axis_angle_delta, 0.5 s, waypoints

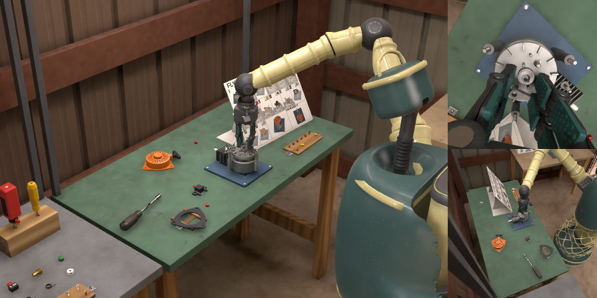R 729 -167 129, 0 0 -100, 91 41 0, 28. Base. Camera -517 1448 1279, 56 -66 -50, -77 -64 0

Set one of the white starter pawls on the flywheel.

position: 0.0 0.1 -0.8; gripper: 2.3
base: 0.0 0.0 0.0
